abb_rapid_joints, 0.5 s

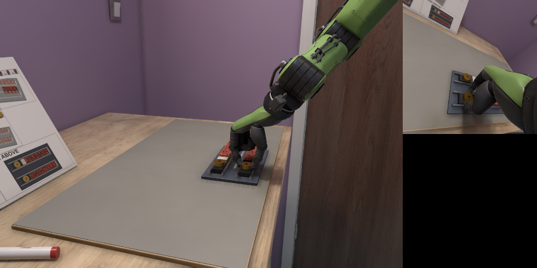R joints -25 40 112 -90 104, 280 -441 43, 1 1 -100, 5 -100 -1, 8, tips 13 30 123, 17 64 125, 6 44 66, -10 41 59. Torso joints 887. Base. Camera 847 -31 320, -69 -67 -29, -70 72 0
MoveAbsJ [-25.4,40.0,111.8,-89.8,104.2], vmax, fine, tool0;
g_MoveTo 8.3;
Set_thumb [13.2,30.3,123.3];
Set_index [16.5,63.6,124.8];
Set_middle [6.2,43.6,66.1];
Set_ring [-10.0,41.2,58.7];
Set_torso [887.0];
Set_base [0.0,0.0,0.0];

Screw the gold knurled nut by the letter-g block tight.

MoveAbsJ [-19.5,36.7,108.7,-100.3,112.1], vmax, fine, tool0;
g_MoveTo 0.0;
Set_thumb [18.4,39.1,121.7];
Set_index [16.7,53.6,122.2];
Set_middle [6.2,44.6,63.1];
Set_ring [-10.0,42.8,55.6];
Set_base [0.1,0.0,0.0];
